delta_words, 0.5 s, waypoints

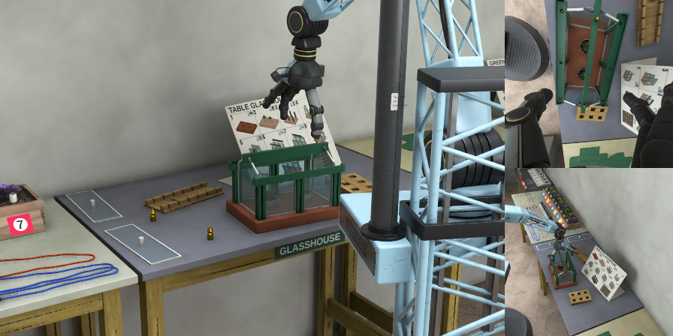R 125 526 2051, -6 99 10, -51 -11 85, 130, tips 0 -78 176, 30 125 157, 0 75 179, -30 125 157. Base. Camera 792, 0 31 95, 100 1 0

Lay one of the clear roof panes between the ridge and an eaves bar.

R left 107 down 18 near 57 ccw 17 tipright 2 close 31t500513500i500500500m500480499r500500500 B500500500
